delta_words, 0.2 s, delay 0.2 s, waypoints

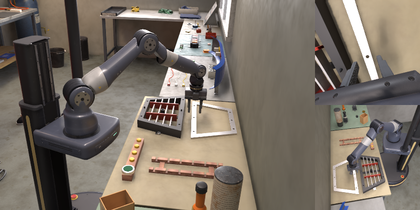R 210 743 1503, 0 100 0, 99 0 -12, 47. Camera 1579, 1 43 90, 100 -2 0

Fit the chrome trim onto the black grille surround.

R right 1 down 24
